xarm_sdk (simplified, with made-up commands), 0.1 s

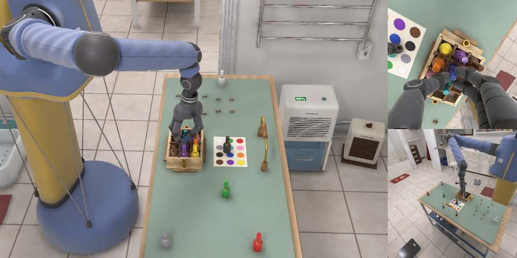R 647 -179 92, -8 -5 -100, -76 -65 9, 6, tips 0 -16 177, 15 14 178, -15 12 177. Base. Camera 1113 -1448 1309, -24 71 -66, 95 32 0
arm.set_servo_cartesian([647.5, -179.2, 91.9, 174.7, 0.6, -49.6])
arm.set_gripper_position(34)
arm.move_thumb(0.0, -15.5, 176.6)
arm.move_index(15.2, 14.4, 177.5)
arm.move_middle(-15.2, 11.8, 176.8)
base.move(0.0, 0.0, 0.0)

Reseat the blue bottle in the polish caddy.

arm.set_servo_cartesian([647.5, -179.1, 91.4, 174.7, 0.7, -49.6])
arm.set_gripper_position(0)
arm.move_thumb(0.0, -12.2, 175.8)
arm.move_index(15.2, 10.0, 176.3)
arm.move_middle(-15.2, 12.0, 176.8)
